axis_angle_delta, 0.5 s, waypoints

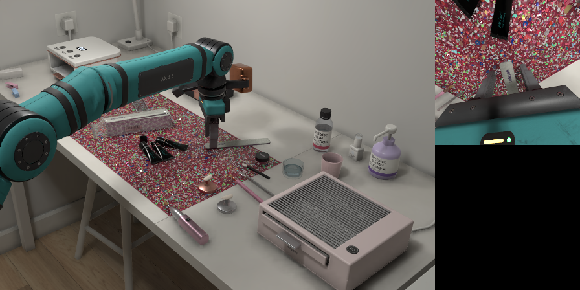R 1063 195 27, 0 0 -100, 48 88 0, 52. Camera 257 -743 722, 57 65 -50, 76 -65 2

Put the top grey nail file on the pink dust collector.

position: -0.1 0.1 -2.1; rotation: 0.89 -0.46 -0.04 0.1
